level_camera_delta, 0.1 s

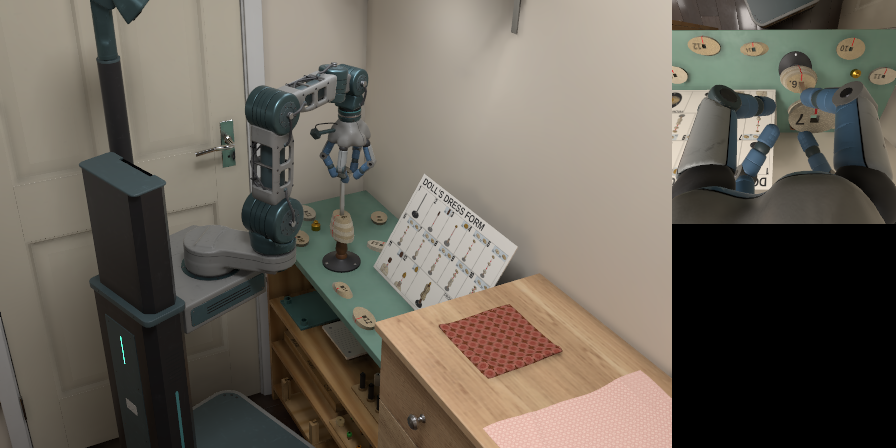R 38 1001 1980, 0 100 0, 33 0 94, 48, tips 0 -27 153, 40 0 158, 0 40 157, -21 0 151. Base. Camera 1300, 0 50 86, 100 0 0

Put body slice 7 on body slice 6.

R500514500501500500485t500500500i480500493m500480493r500500500 B500500500
